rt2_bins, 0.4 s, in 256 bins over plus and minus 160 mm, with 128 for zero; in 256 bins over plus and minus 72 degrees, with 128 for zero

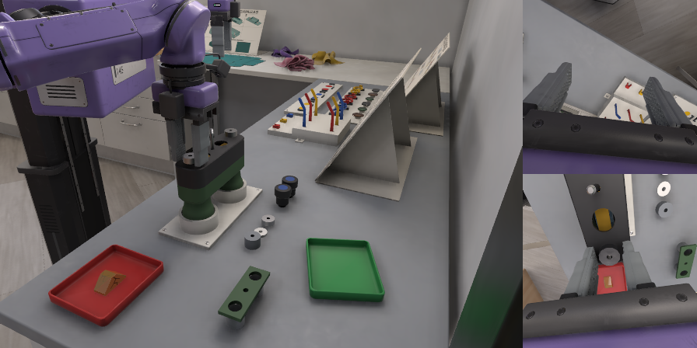R 372 -347 1007, 0 0 -100, 95 -32 0, 34. L 345 98 1114, 0 0 -100, 0 100 0, 94. Base. Camera 546 -909 1269, -8 89 -46, 99 10 2

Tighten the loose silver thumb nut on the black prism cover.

0 128 128 128 128 128 128 205 128 128 128 128 128 128 0 128 128 128
